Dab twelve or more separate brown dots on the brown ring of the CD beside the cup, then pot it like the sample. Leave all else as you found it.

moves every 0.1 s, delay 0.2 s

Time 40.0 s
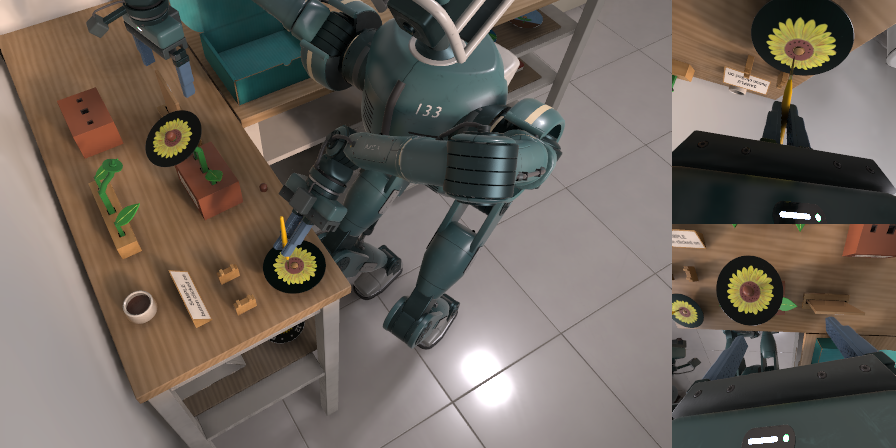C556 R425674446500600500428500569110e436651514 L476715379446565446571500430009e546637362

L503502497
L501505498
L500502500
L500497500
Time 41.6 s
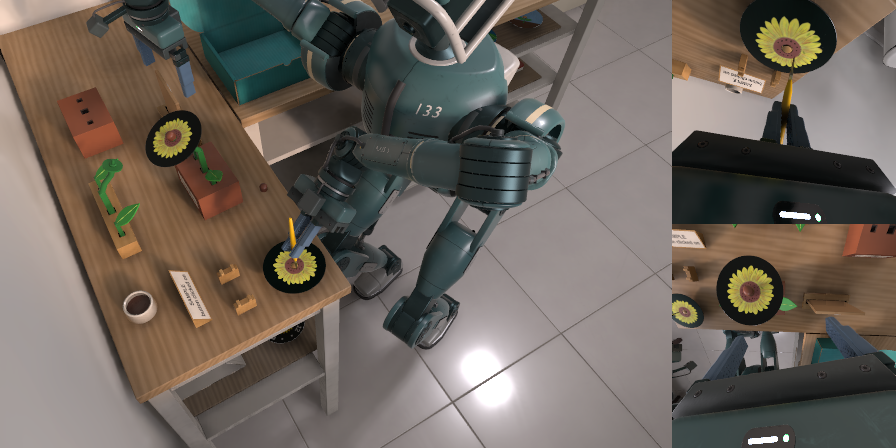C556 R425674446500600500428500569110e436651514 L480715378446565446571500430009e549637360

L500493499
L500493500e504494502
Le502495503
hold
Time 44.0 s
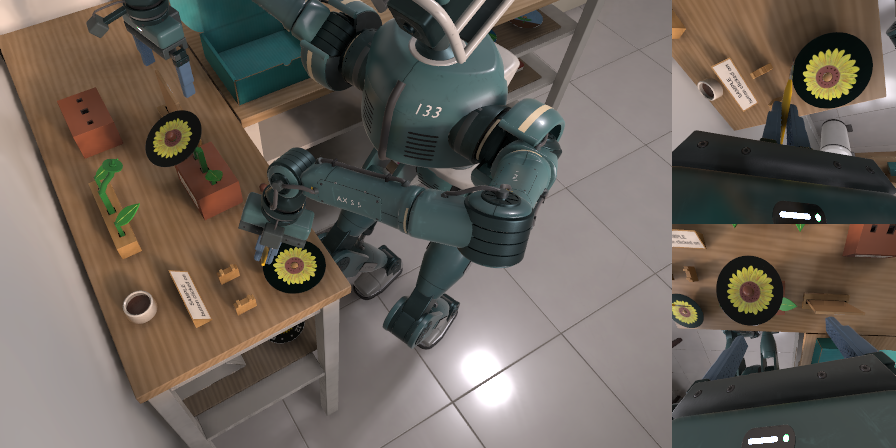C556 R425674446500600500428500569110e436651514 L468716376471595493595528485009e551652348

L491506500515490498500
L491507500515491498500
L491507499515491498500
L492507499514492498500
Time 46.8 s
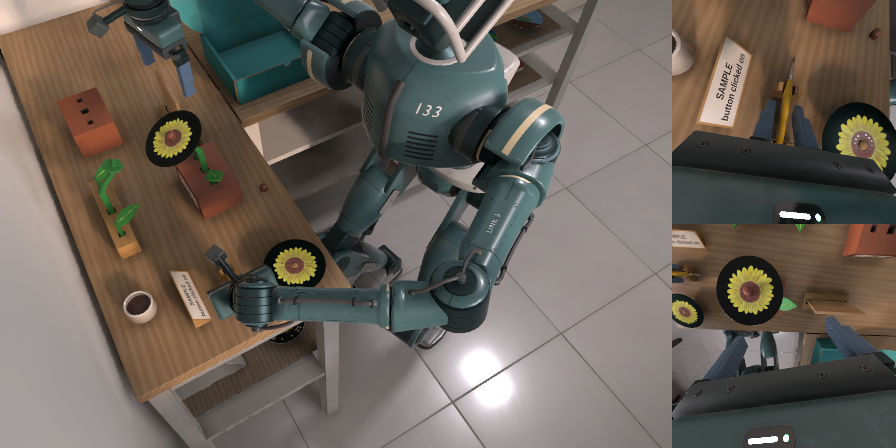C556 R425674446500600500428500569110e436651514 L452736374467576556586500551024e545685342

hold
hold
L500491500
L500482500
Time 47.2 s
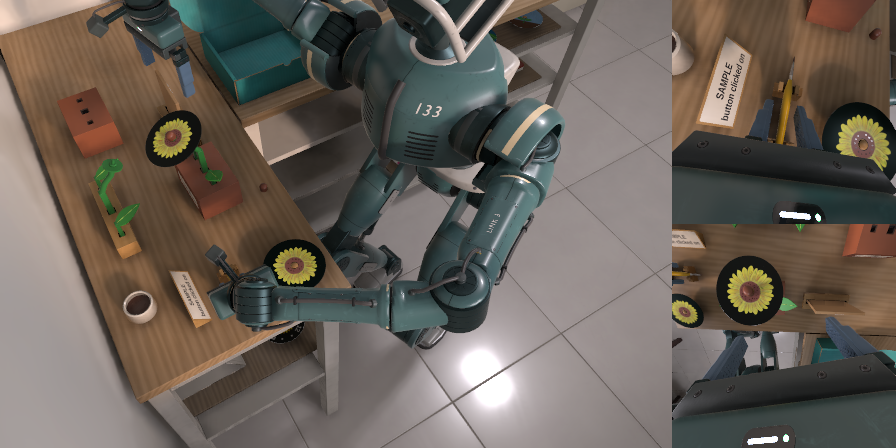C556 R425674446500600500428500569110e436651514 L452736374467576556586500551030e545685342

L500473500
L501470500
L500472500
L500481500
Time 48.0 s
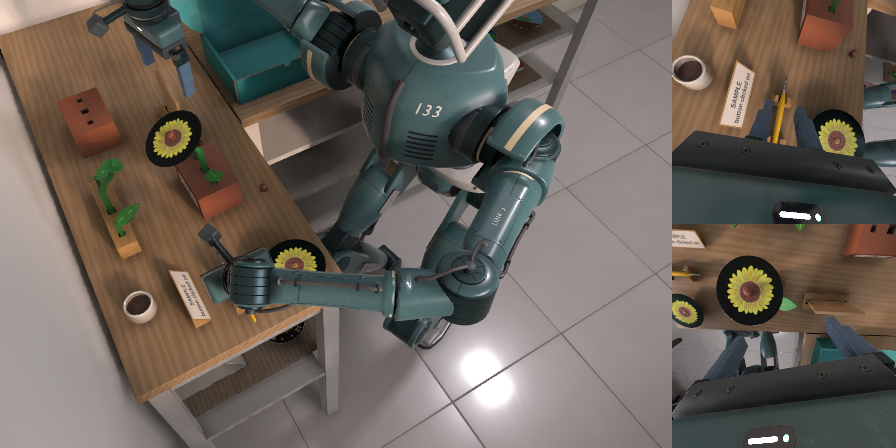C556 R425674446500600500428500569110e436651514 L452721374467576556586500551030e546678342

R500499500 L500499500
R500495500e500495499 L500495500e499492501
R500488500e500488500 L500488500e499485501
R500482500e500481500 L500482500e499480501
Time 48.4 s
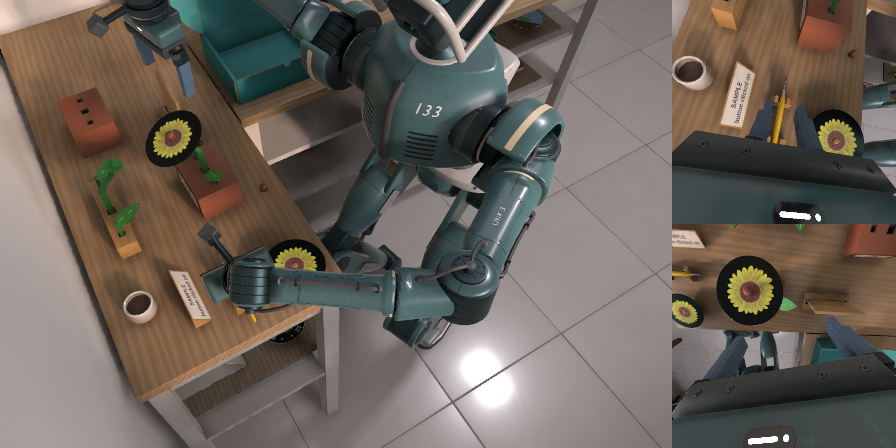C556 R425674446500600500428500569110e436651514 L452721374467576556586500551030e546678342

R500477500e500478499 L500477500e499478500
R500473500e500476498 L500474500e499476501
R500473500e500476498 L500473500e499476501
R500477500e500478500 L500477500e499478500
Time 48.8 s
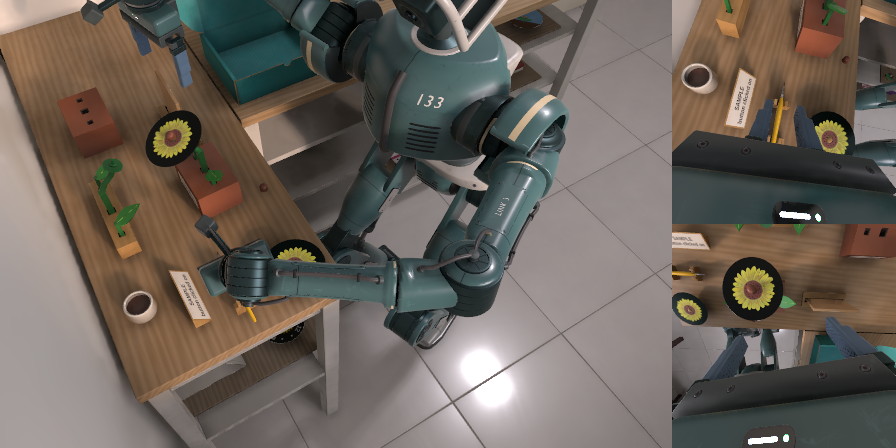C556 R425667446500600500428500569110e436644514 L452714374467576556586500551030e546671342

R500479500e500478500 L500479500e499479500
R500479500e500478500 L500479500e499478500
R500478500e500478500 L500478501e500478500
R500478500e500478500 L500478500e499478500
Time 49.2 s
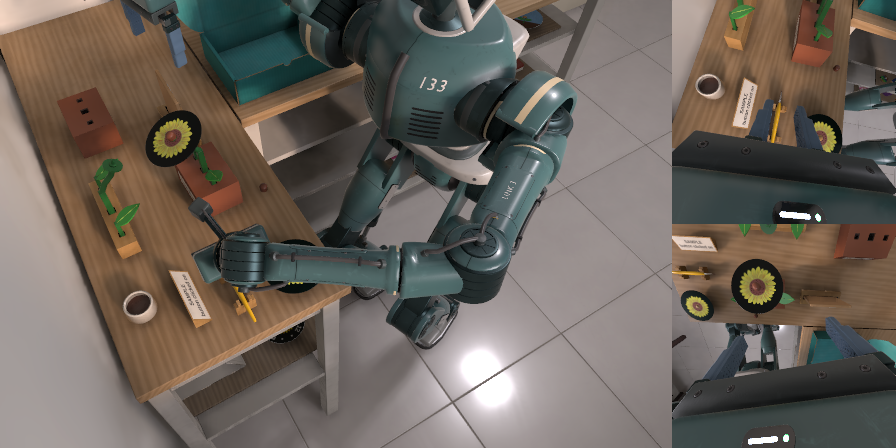C556 R425657446500600500428500569110e436634514 L452703374467576556586500551030e546661342

R500479500e500478500 L500479500e499479500
R500479500e500478500 L500479500e500479500
R500479500e500479500 L500479500e500479500
R500480500e500480500 L500480500e500479500
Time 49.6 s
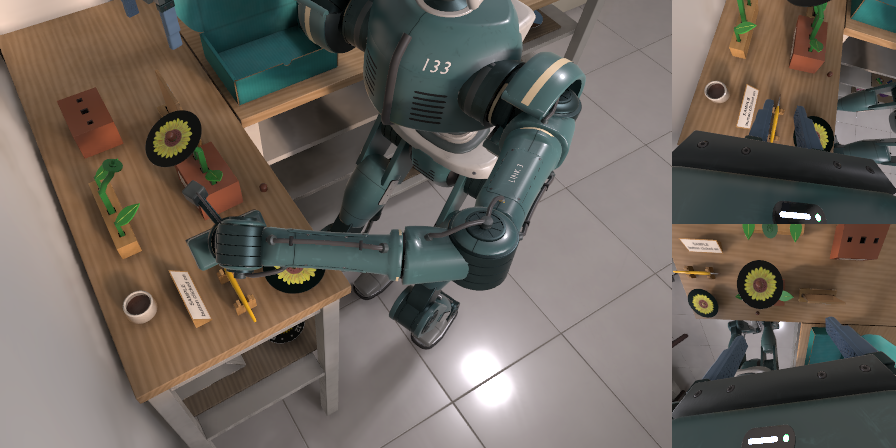C556 R425647446500600500428500569110e436625514 L452694374467576556586500551030e546652342

R500480500e500480500 L500480500e500479500
R500480500e500479500 L500480500e500480500
R500479500e500479500 L500479500e500479500
R500481500e500480500 L500481500e500480500
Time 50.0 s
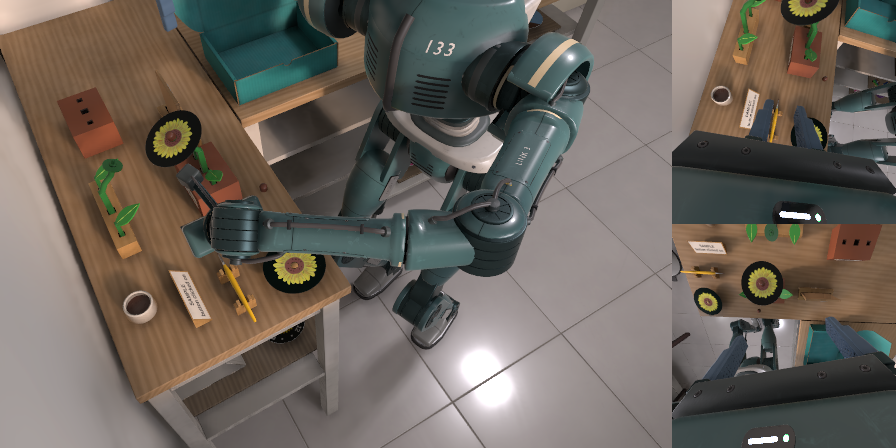C556 R425639446500600500428500569110e436616514 L452685374467576556586500551030e546643342

R500485500e499482501 L500485500e500482500
R500491500e499487502 L500491500e500488500
hold
hold
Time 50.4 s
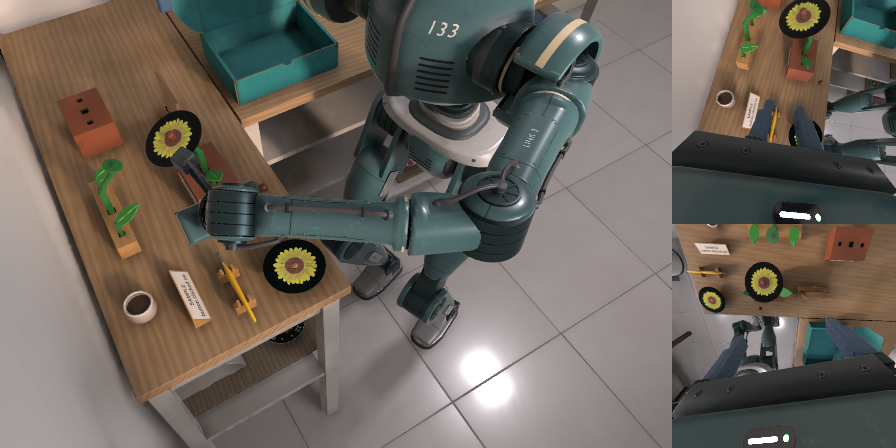C556 R425631446500600500428500569110e436608514 L452678374467576556586500551030e546635342

hold
hold
hold
R494506504
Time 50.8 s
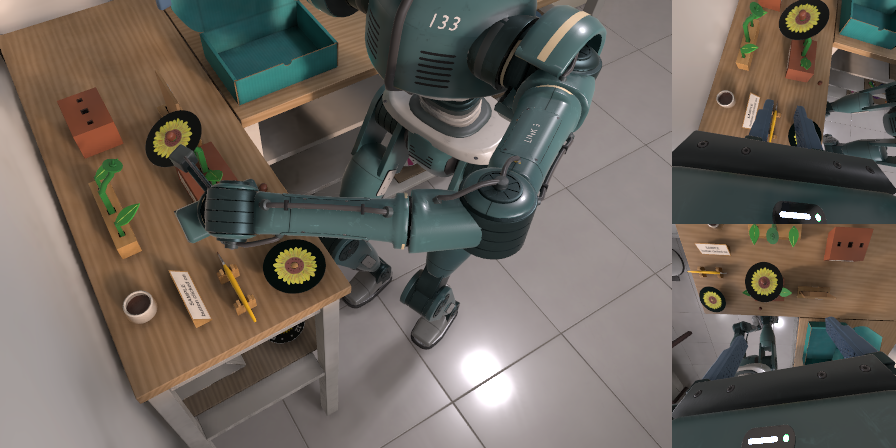C556 R425630446500600500428500569110e436607514 L452677374467576556586500551030e546634342

R487514507
R479524511
R474530513
R471534515
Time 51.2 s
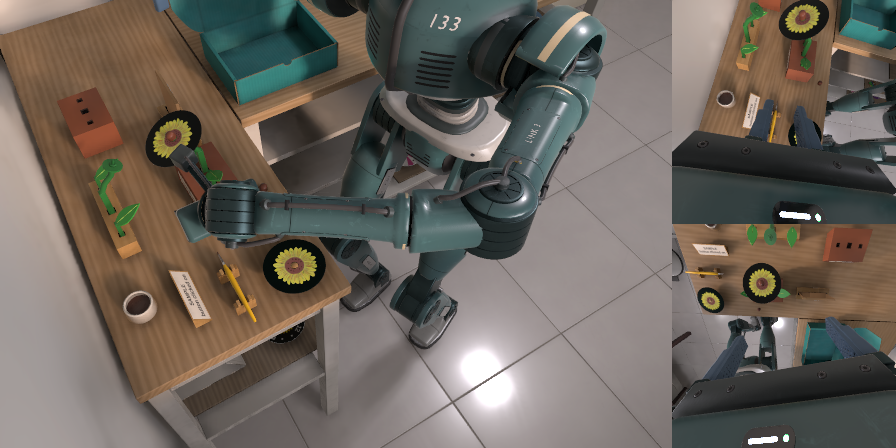C556 R423633448500600500428500569110e435609515 L452677374467576556586500551030e546634342

R471535515
R473536513
R477535511
R485528508e500510506
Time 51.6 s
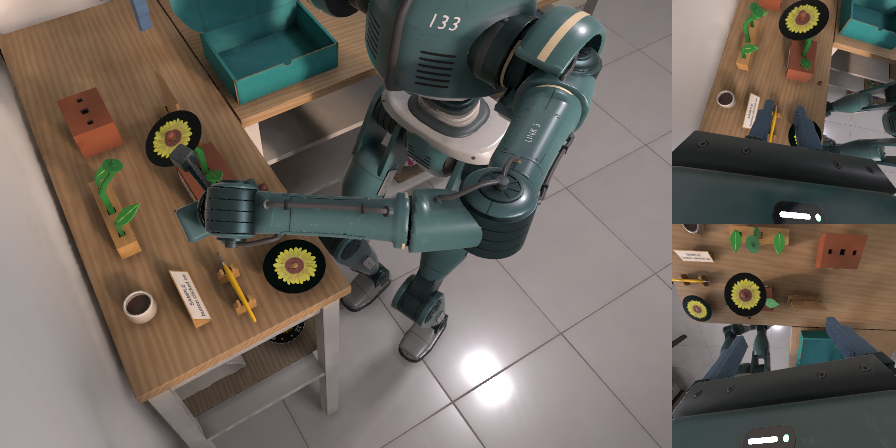C556 R411646453500600500428500569110e434618520 L452677374467576556586500551030e546634342

R492519504e501504504
R497509502
R499503501
hold
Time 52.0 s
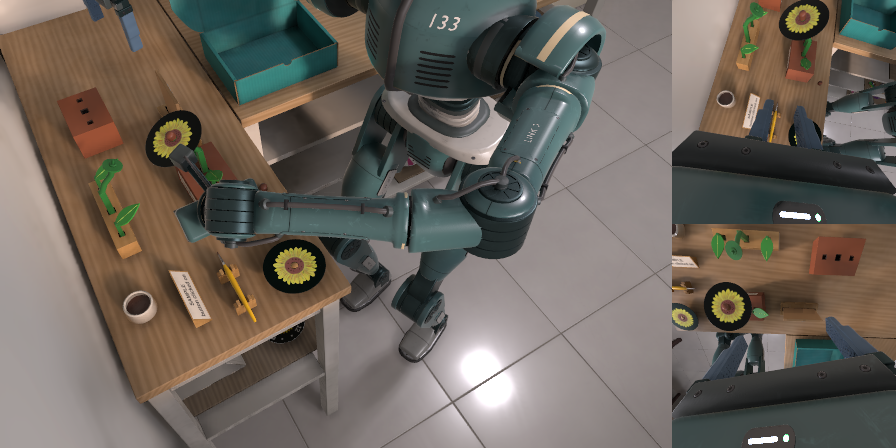C556 R404658457500600500428500569110e434623523 L452677374467576556586500551030e546634342

hold
R500500499
R502501497499500499500
R504502495498500498500
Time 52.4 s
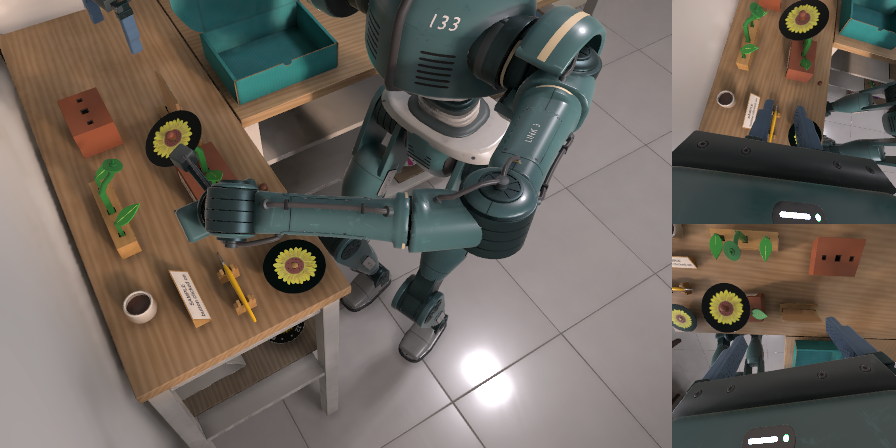C556 R404659457500600500428500569110e434623524 L452677374467576556586500551030e546634342

R506504492496501497500
R509506488494502495500
R511507485491503493500
R514506482489504492500
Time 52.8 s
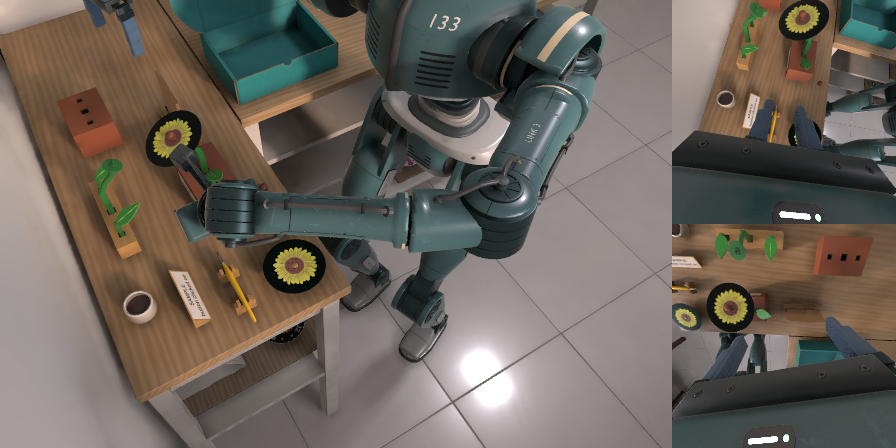C556 R405660455502600497428504570110e433623524 L452677374467576556586500551030e546634342

R517506480488505490500e499513504
R520505477487506488500e499514504
R522503475485507486500e500513505
R523499474484509484500e501513506
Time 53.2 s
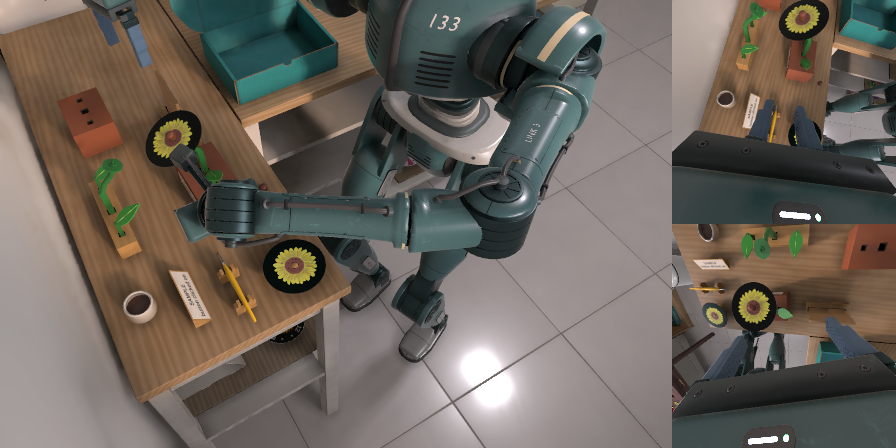C556 R411663448513598482434522572110e433627525 L452677374467576556586500551030e546634342

R524496473484511481500e502515508
R523491473483513479500
R521486474483515477500
R519480476483517474500
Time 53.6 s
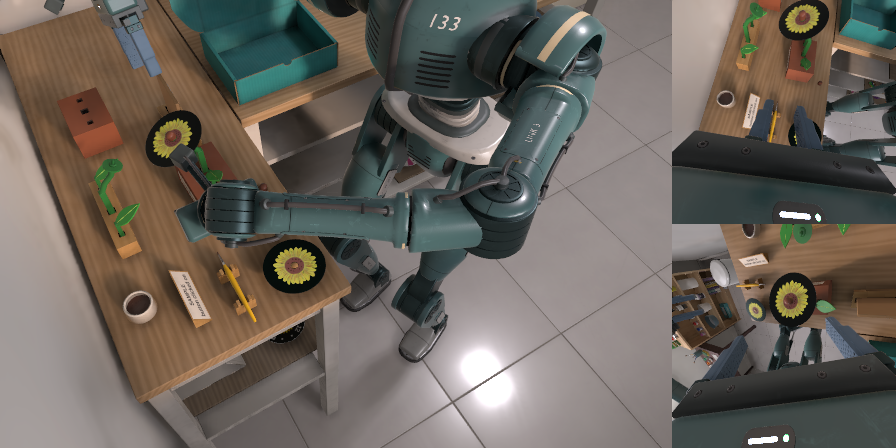C556 R420663437531586459452551571110e433632527 L452677374467576556586500551030e546634342

R516476478484518472500e506514512
R509471481485520470500e507514513
R503467484485522467500
R496464488486523465500
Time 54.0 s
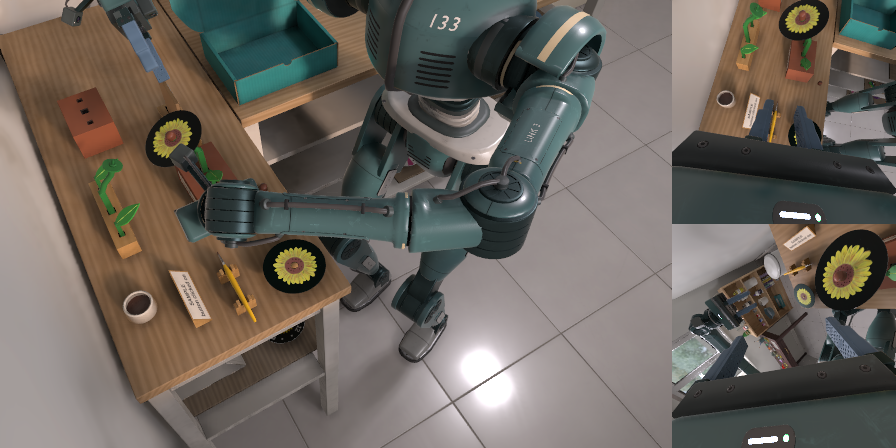C556 R428655427545559433492578562110e435637531 L452677374467576556586500551030e546634342

R488464492488523463500
R480465496489523461500
R473468501490524460500e513502515
R467473505491525459500
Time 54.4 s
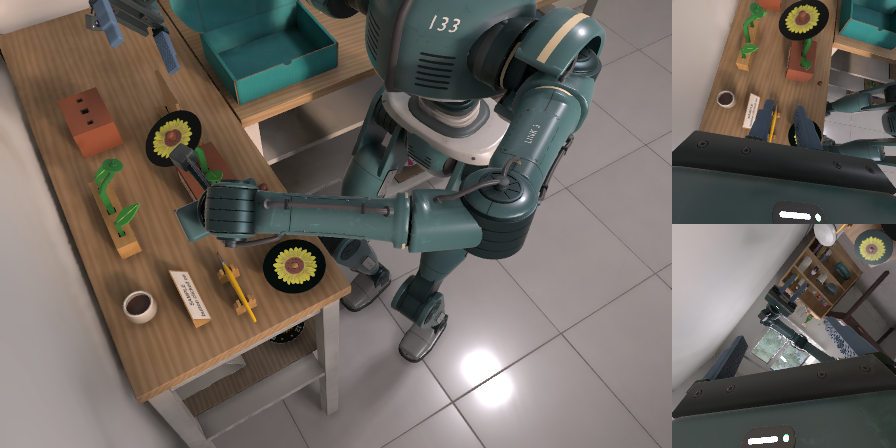C556 R427641422539522411550577541110e439641537 L452677374467576556586500551030e546634342

R463478509492525458500
R460486512493524457500
R458492515494524456500
R460501517496524456500
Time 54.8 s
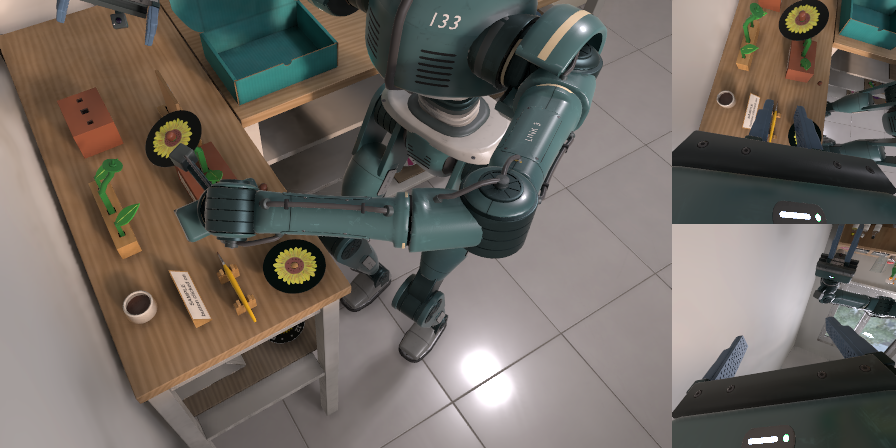C556 R416630423514497401590542512110e445642543 L452677374467576556586500551030e546633342

R462509519497524456500
R466517519497525456500e514454506
R471526520498526454500e513447503
R474537522500530448500e512445499
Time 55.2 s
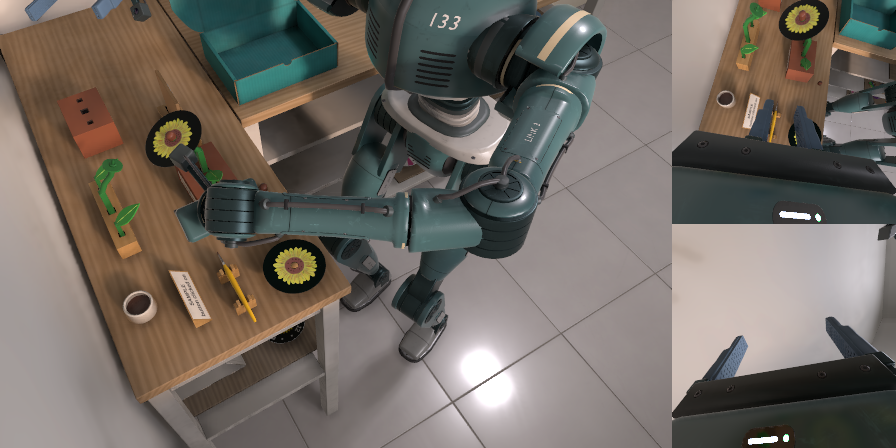C556 R399628429476493403596481477110e450640548 L452677374467576556586500551030e546633342

R477553525503535438500e509444494
R486569528504539430500e506445488
R497575531503542427500e503450485
R508565532499544434500e500460483
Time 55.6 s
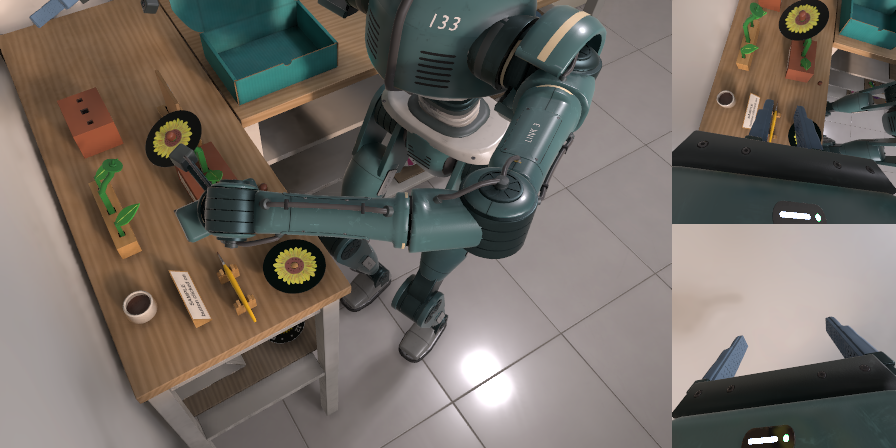C556 R388635437448508415564437455110e454628549 L452677374467576556586500551030e546634342

R512541530495542449500e499473486
R512525527493540461500e499482489
R513518524492539466500e499485490
R514513520492539469500e499487491
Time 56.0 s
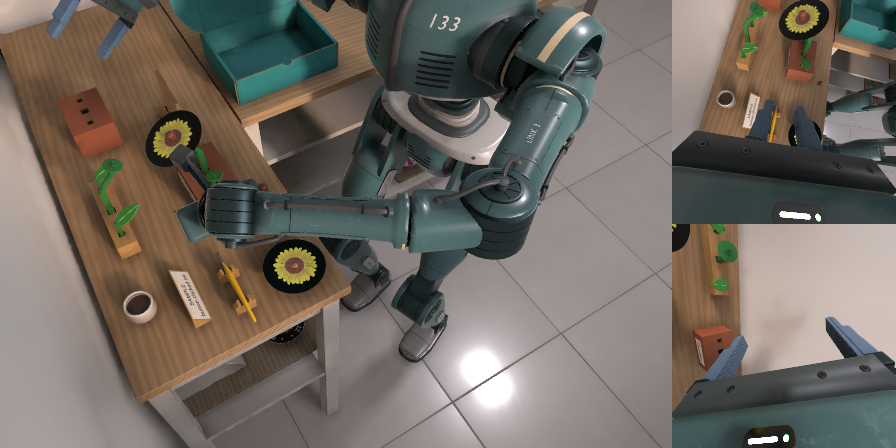C556 R389658448439558446473421446110e455611544 L452677374467576556586500551030e546634342

R516509518492537473500
R518506516493536476500
R519503513495535478500
R519501511496533480500
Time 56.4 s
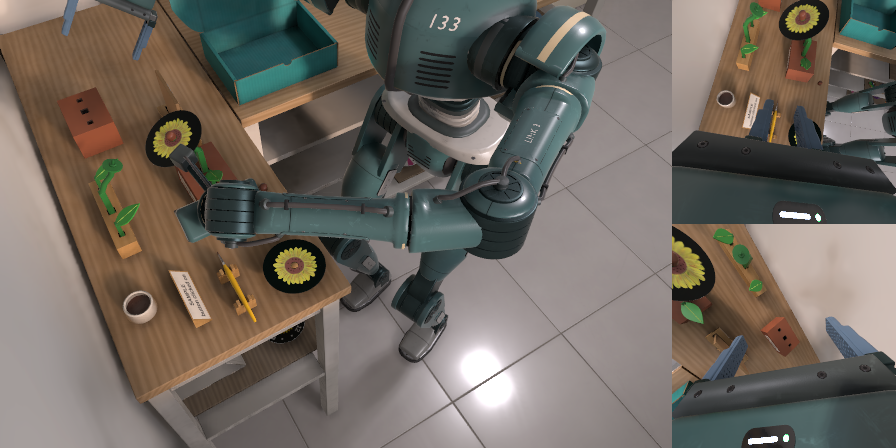C556 R395665458452583472415448492110e454606540 L452677374467576556586500551030e546634342

R520499509497530482500e499494494
R520498508498528484500e498496496
R520497506499526485500e498495495
R519496505500524487500e500494495
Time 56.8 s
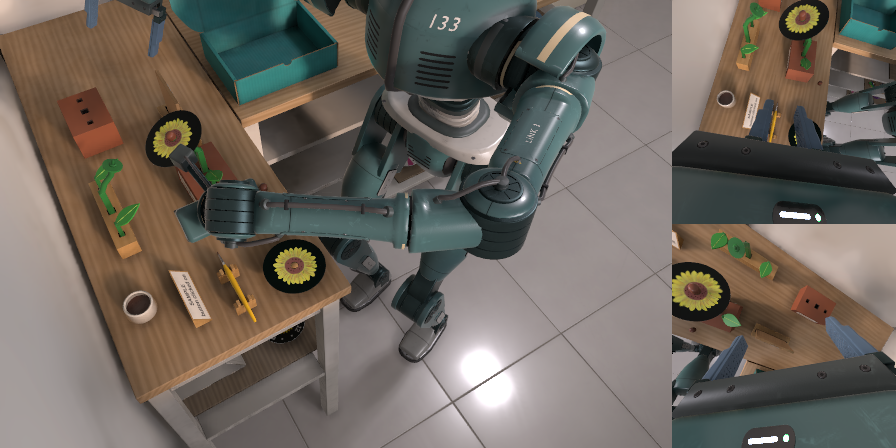C556 R404666463469594486411476538110e454602537 L452677374467576556586500551030e546634342

R517496504501522488500e499496495
R516495503501520489500e499496496
R515496503501517490500e499496496
R514496502501514492500e500497497
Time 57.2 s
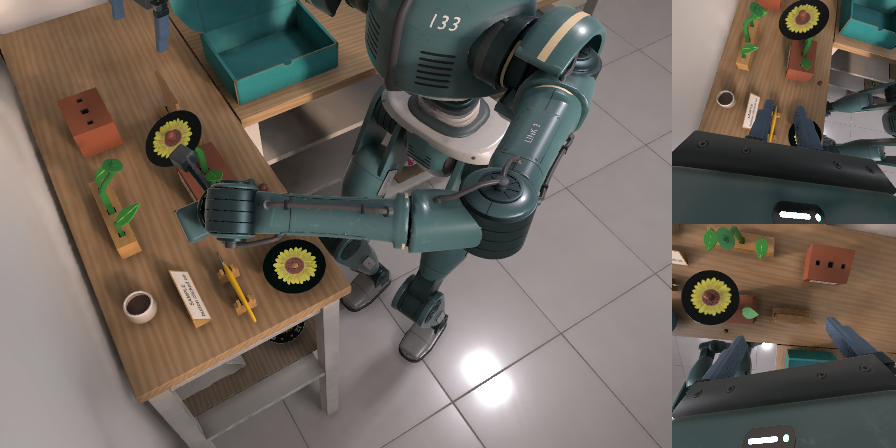C556 R412664465484599494426492567110e454600535 L452677374467576556586500551030e546634342

R512496502502512494500e500498497
R510496501502510495500e499498497
R507497501501507496500
R505498500501505497500
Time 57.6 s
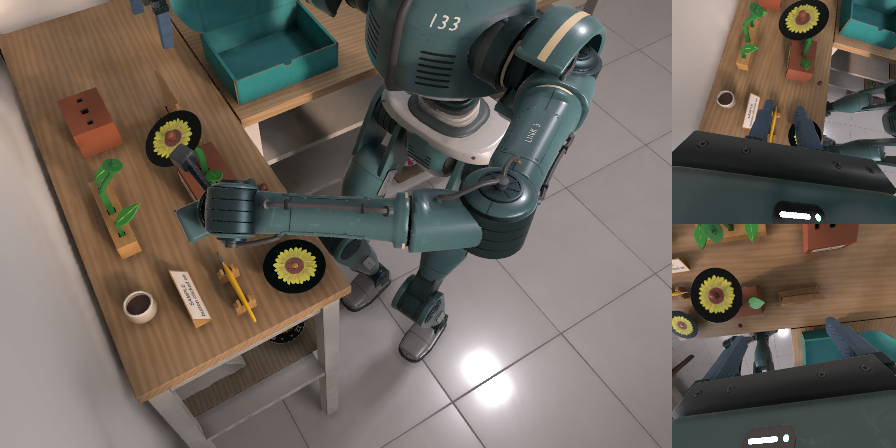C556 R417662466495600498442499582110e454599534 L452677374467576556586500551030e546634342

R503499500
R501500500500501499500
R500500500
hold
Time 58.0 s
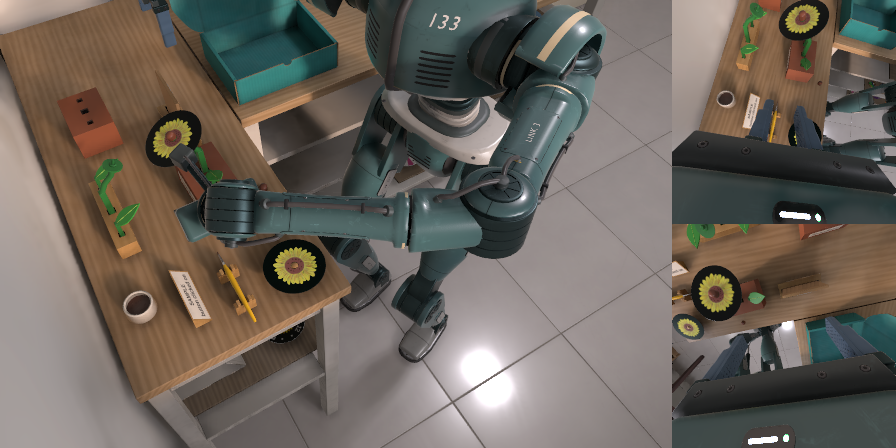C556 R420661466500600500449500586110e454598533 L452677374467576556586500551030e546634342

hold
hold
R499500501
R496501503499502500500
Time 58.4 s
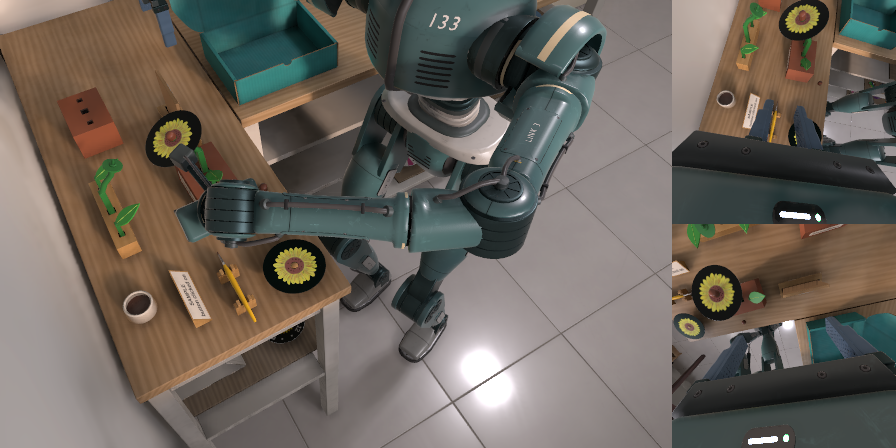C556 R420661466500600500449500586110e454598533 L452677374467576556586500551030e546634342

R493501506497504500500e499510508
R489502508496505500500e498516512
R486504510495506499500e498520514
R484507512494507499500e497524515
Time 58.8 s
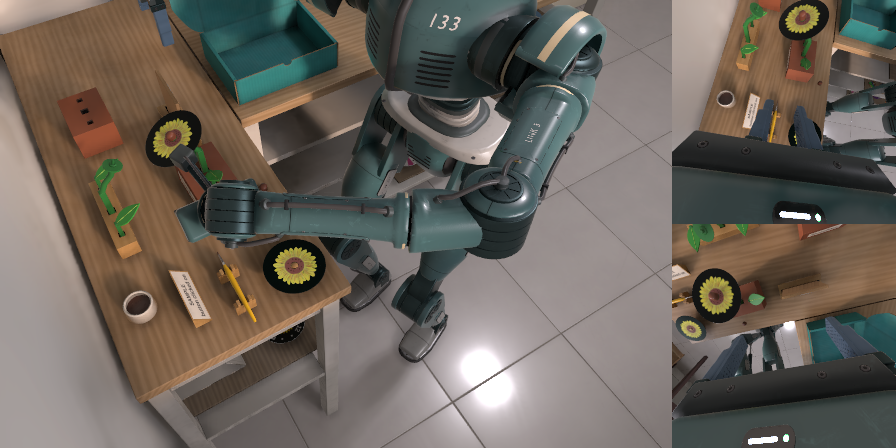C556 R418661468500600498451502587110e454600535 L452677374467576556586500551030e546634342

R482510512493508498500e496529516
R481514512493508497500e494533514
R480519509493508497500e491539511
R480523505492507496500e489543508
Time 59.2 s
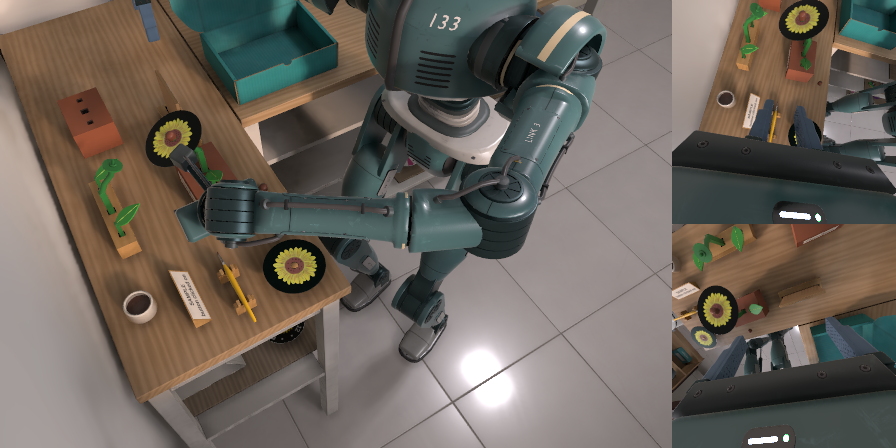C556 R412664472501599489460510591110e452610541 L452677374467576556586500551030e546634342

R481527499493506495500e486544502
R483530492494504495500e483544495
R485531483495502495500e480543489
R487530476497500495500e478540481
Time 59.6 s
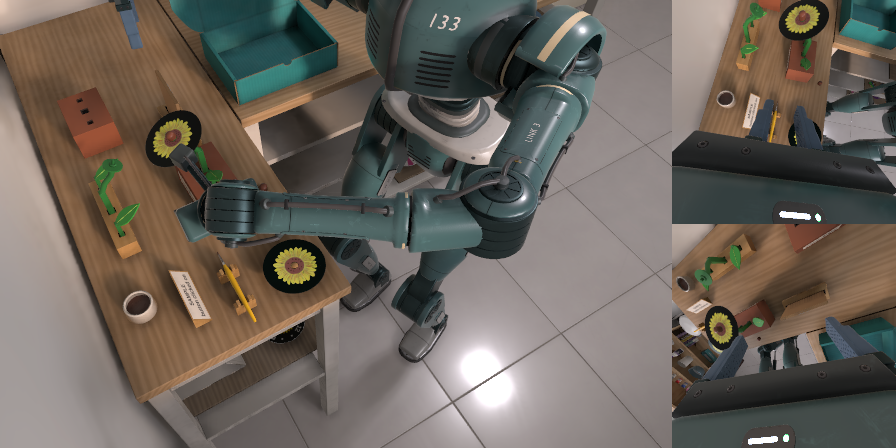C556 R404673474506597478471523593110e448627544 L452677374467576556586500551030e546634342

R489528469499498496500e477535474 Le500499501
R491525462500496497500e476530468
R492519456501495499500e476522463
R493514455503494501500e477515459
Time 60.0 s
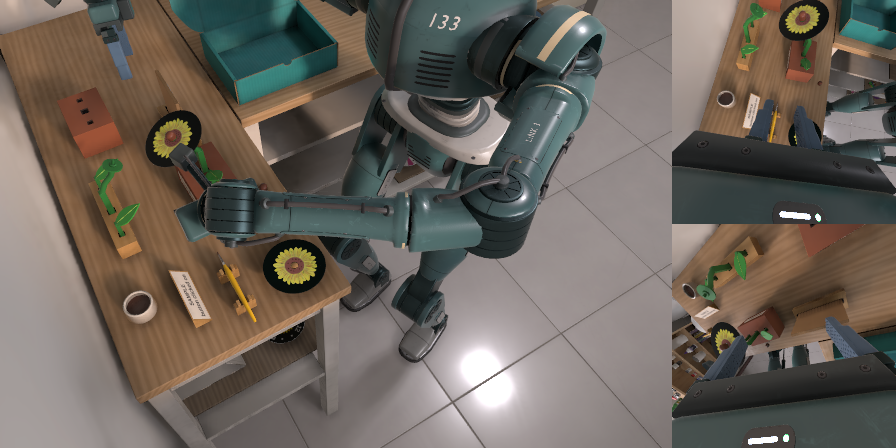C556 R398686465513595473473529592110e439644536 L452677374467576556586500551030e546633342

R494508455505493503500e479508457
R495502456506493505500e481500456
R495497458506493507500e484494458
R495492461506493508500e487492459
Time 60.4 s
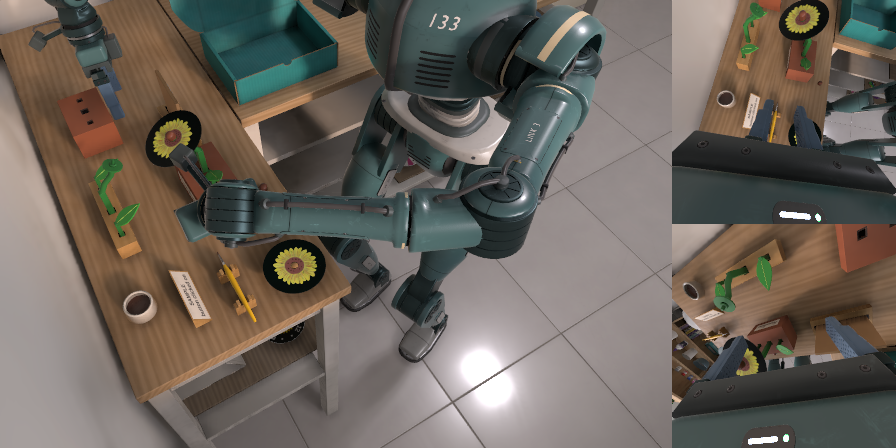C556 R395692446515596478465526590110e429651519 L452677374467576556586500551030e546633342

R495489466506494508500e490490462
R495487471506495508500e493485468
R495487476505496508500e495486472
R496488481504497508500e497488479
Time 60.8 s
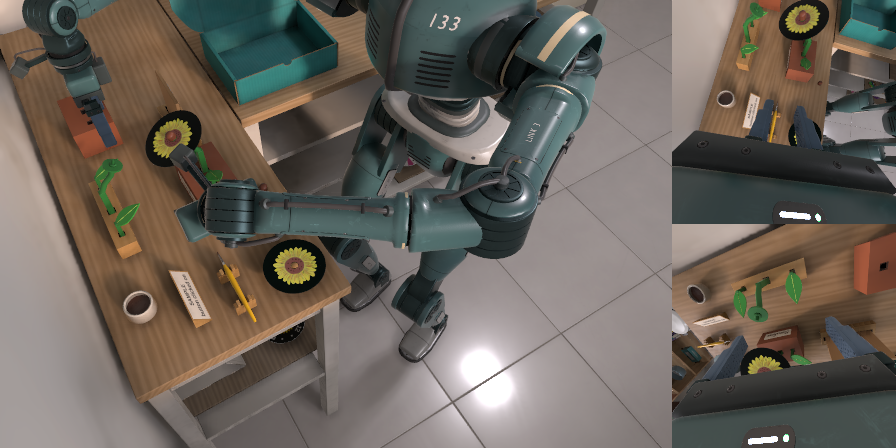C556 R394690430507599489454513588110e424648502 L452677374467576556586500551030e546633342

R497489486504498506500e498489483
R497492491503498504500e500492488
R498495495e500495493
R499499498500500501500
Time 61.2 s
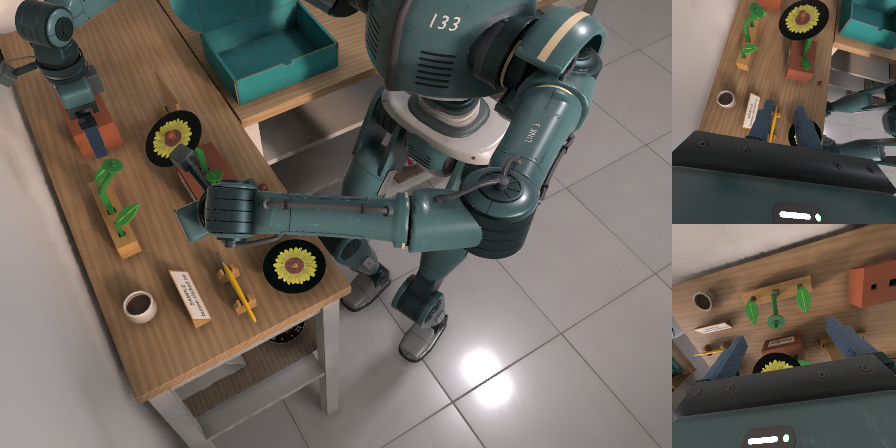C556 R392684422497600496450502586110e423642492 L452677374467576556586500551030e546634342

hold
hold
hold
R500501499500500500460
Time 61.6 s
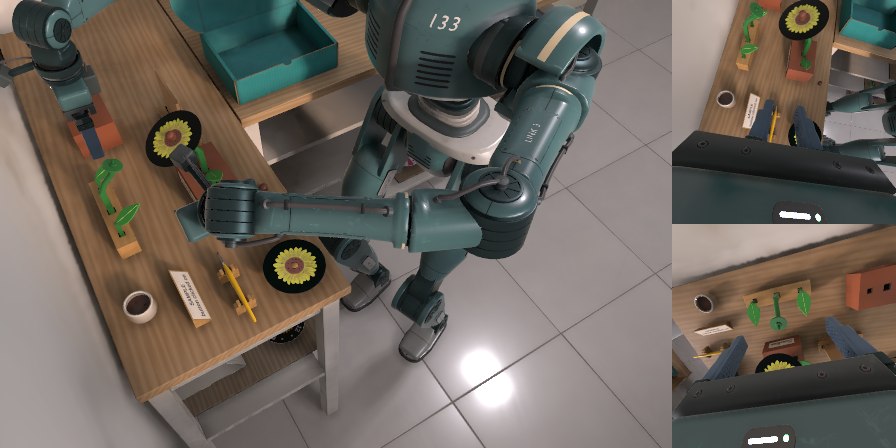C556 R391683420495600497449500586110e423641491 L452677374467576556586500551030e546634342

R497505494500500500460
R493511488500500500460
R490520483500499500460
R489525482500499501460
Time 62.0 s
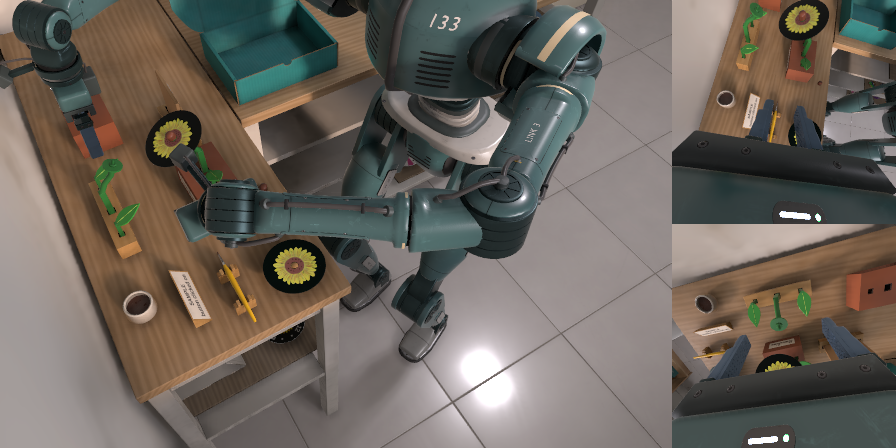C556 R391684420495600497449500586096e423641490 L452677374467576556586500551030e546634342

R492524487500500501460
R496519493500500500463
R499511498500500500500
hold
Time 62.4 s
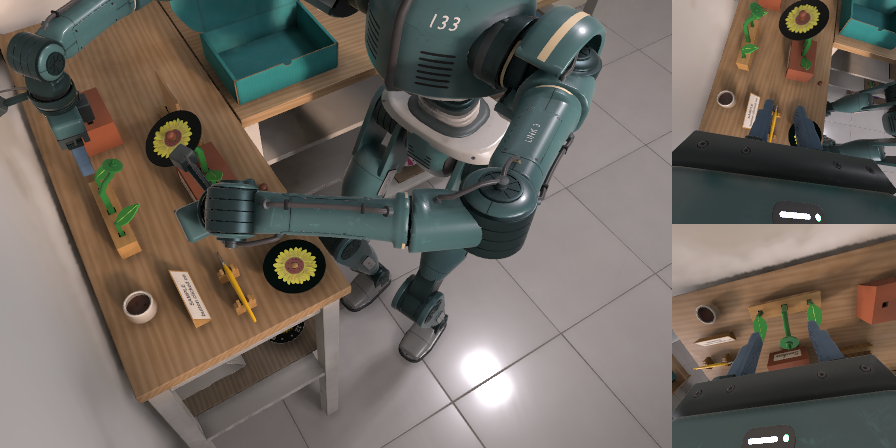C556 R387693413495600497448500586060e423645482 L452677374467576556586500551030e546634342

hold
hold
R500509501500500500496
R501519502
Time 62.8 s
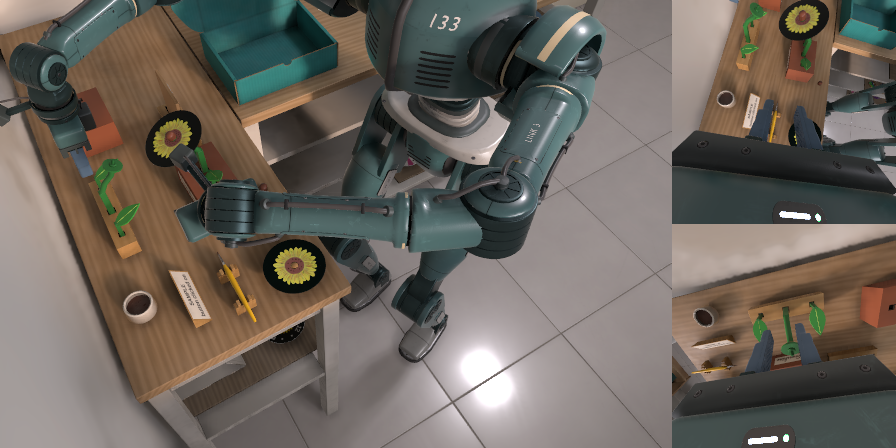C556 R387696412495600497448500586032e423646481 L452677374467576556586500551030e546634342

R501529503500501500497
R501534502499501500500
R501536501
R501535501e501511499
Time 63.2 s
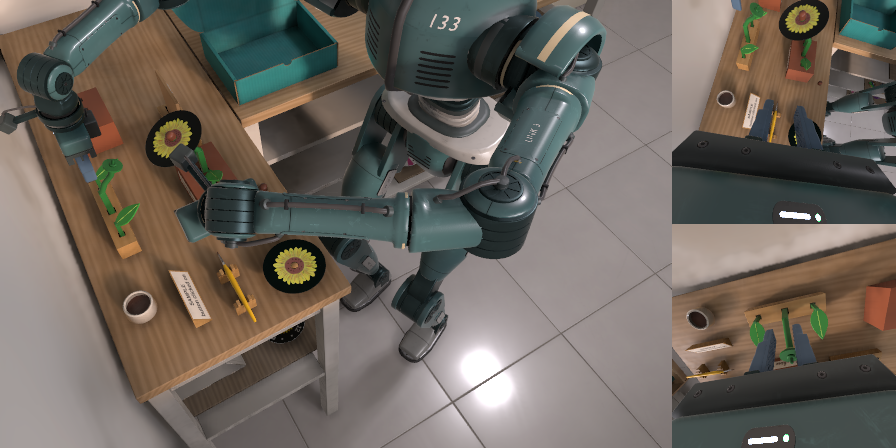C556 R387703413494600497449500586025e423649482 L452677374467576556586500551030e546634342

R501528500
R500520500
R500510500
R500503500
